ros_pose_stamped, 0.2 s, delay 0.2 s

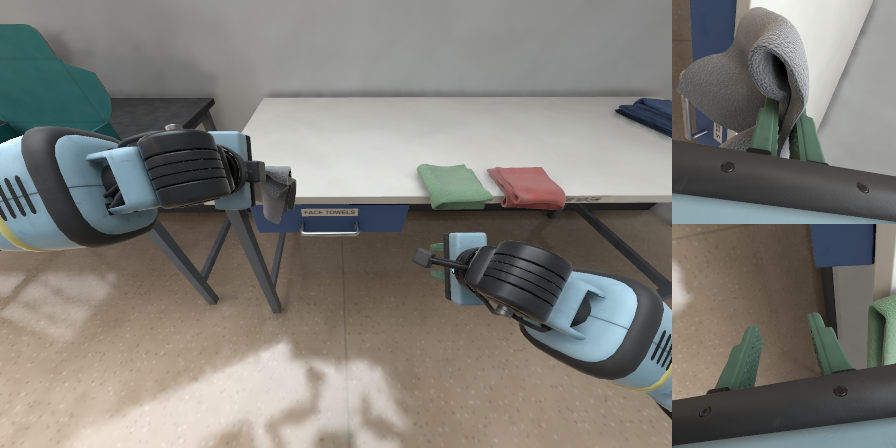R 508 -209 792, 66 2 -75, 75 1 66, 44. L 620 161 931, 83 0 -55, 55 1 83, 11. Base. Head 0 46. Camera 232 0 1183, 70 0 -72, 0 -100 0
right_pose: {position: {x: 0.5078, y: -0.2085, z: 0.7922}, orientation: {x: 0.657, y: 0.667, z: 0.253, w: 0.243}}
right_gripper: {position: 0.0444}
left_pose: {position: {x: 0.6201, y: 0.1606, z: 0.9307}, orientation: {x: 0.620, y: 0.626, z: 0.334, w: 0.334}}
left_gripper: {position: 0.0108}
base: {forward: 0.0000, left: 0.0000, turn_left: 0.000}
head: {pan: 0.001, tilt: 0.798}

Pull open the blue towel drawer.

right_pose: {position: {x: 0.5342, y: -0.1464, z: 0.7794}, orientation: {x: 0.648, y: 0.656, z: 0.279, w: 0.268}}
right_gripper: {position: 0.0414}
left_pose: {position: {x: 0.5966, y: 0.2169, z: 0.9412}, orientation: {x: 0.622, y: 0.632, z: 0.329, w: 0.325}}
left_gripper: {position: 0.0053}
base: {forward: 0.0001, left: 0.0000, turn_left: 0.000}
head: {pan: 0.001, tilt: 0.799}
